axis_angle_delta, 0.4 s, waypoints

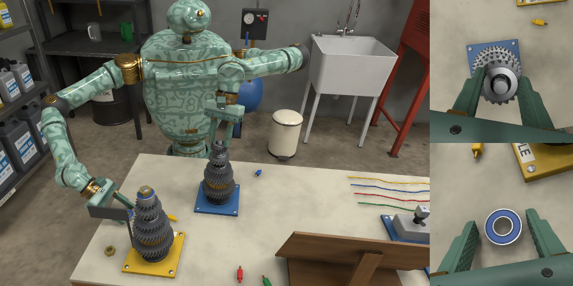R 582 -272 799, 28 70 -65, 93 -37 0, 58. L 558 43 1034, 27 -20 -94, -61 -79 -1, 39. Base. Camera 1275 -117 1534, -81 16 -57, 19 98 1

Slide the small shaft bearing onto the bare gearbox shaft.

right position: 0.0 0.1 -0.1; rotation: 0.50 -0.85 -0.16 0.2; gripper: 3.3
left position: -0.1 0.0 -1.8; rotation: -0.57 0.74 0.35 0.1; gripper: 2.9
base: 0.0 0.0 0.0
